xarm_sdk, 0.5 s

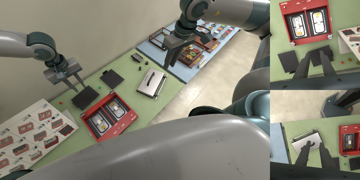R 407 -299 380, 0 0 -100, -19 98 1, 30. L 484 171 292, 0 -1 -100, -38 93 0, 33. Base. Camera 118 -21 778, 46 -16 -87, -32 -95 0
right.set_servo_cartesian([407.5, -299.3, 379.5, 179.7, 0.0, -169.2])
right.set_gripper_position(202)
left.set_servo_cartesian([484.0, 171.1, 291.8, -179.8, -0.4, -157.8])
left.set_gripper_position(222)
base.move(0.0, 0.0, 0.0)

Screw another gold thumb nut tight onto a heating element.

right.set_servo_cartesian([407.3, -299.9, 379.5, 179.7, 0.0, -169.2])
left.set_servo_cartesian([561.3, 283.9, 221.4, -179.8, -0.2, -108.7])
left.set_gripper_position(221)
base.move(0.0, 0.1, 0.0)
